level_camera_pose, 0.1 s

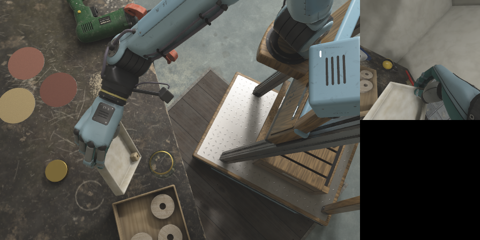R -183 648 98, -30 79 -53, -23 -60 -77, 0, tips 15 39 124, 24 54 125, 5 55 125, -10 40 59, -20 37 55. Camera 922, -1 96 28, 100 1 0
R454662275470579447477440423000t500500500i500500500m500500500r500500500l500500500

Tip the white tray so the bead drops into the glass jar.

R463657271469572438499434425000t502519492i498491496m500491496r500500499l500501500
